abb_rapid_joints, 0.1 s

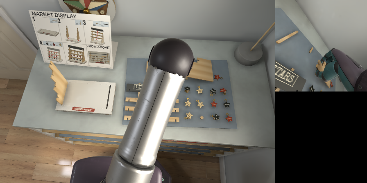R joints 18 64 0 93 0 -19 -27, 619 -184 89, 5 -31 -95, 100 5 4, 14, tips 15 25 124, 15 65 125, 7 43 65, -10 41 57, -21 41 52. Torso joints 896. Base. Camera 122 -53 988, 38 7 -92, 9 -100 -4
MoveAbsJ [17.8,63.6,-0.3,92.6,0.4,-19.1,-27.1], vmax, fine, tool0;
g_MoveTo 14.3;
Set_thumb [14.8,24.9,124.4];
Set_index [14.9,65.0,125.4];
Set_middle [6.9,43.4,65.0];
Set_ring [-9.5,41.1,57.4];
Set_little [-21.5,41.0,52.0];
Set_torso [896.0];
Set_base [0.0,0.0,0.0];

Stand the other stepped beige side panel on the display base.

MoveAbsJ [23.7,56.2,2.6,93.5,-4.5,-12.4,-27.1], vmax, fine, tool0;
g_MoveTo 0.6;
Set_thumb [15.7,36.6,121.6];
Set_index [16.2,54.0,122.5];
Set_middle [6.9,43.9,63.3];
Set_ring [-10.5,42.0,56.5];
Set_little [-21.2,41.2,51.5];
Set_base [-0.1,-0.3,0.0];
